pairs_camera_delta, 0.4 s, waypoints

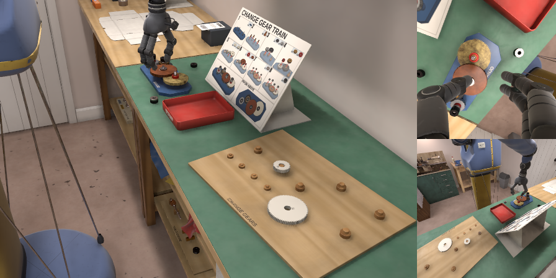R -176 -282 1547, -2 84 54, -61 42 -67, 59, tips 0 -41 176, 15 40 178, -15 41 178. Base. Camera 1571, 1 -84 -54

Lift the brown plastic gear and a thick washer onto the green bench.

position x=+5 y=-17 z=+47 rotation rx=+0.3 ry=+2.0 rz=+1.1 grip=+1 thumb thumb_x=+0 thumb_y=+0 thumb_z=+0 index index_x=+0 index_y=+0 index_z=+0 middle middle_x=+0 middle_y=+0 middle_z=+0 | base forward=+0 left=+0 turn_left=+0.0
